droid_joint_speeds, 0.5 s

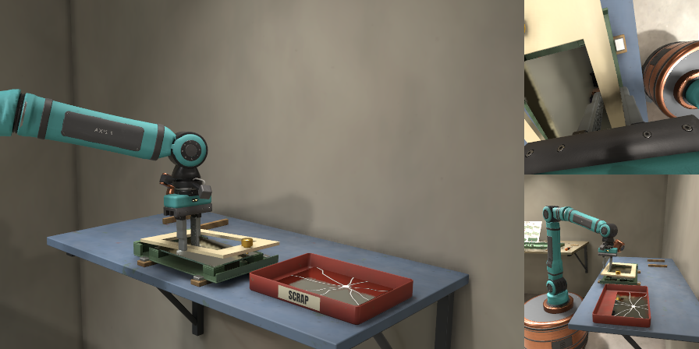R joints 21 -1 105 -5 76 -118, 595 -220 75, -3 -7 -100, -99 -15 4, 27. Base. Camera -182 -1445 492, 62 76 -17, 78 -63 1

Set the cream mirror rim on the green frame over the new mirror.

[0.00, 0.01, 0.01, 0.00, -0.03, 0.01, 1.00, 0.000, 0.000, 0.000]
